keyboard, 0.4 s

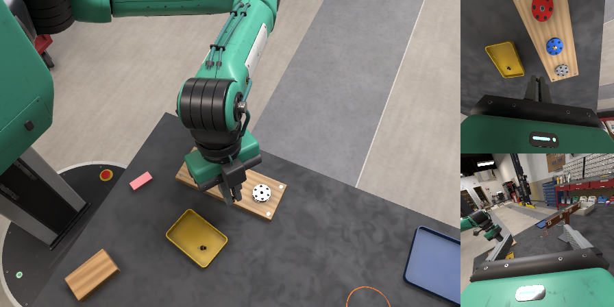R -129 419 -113, 86 10 49, 49 6 -87, 110. L -22 621 269, 11 97 -23, 87 2 48, 7. Camera 701, -3 87 50, 100 4 0

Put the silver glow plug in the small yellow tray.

L> a20 s11 e39 l15 x7
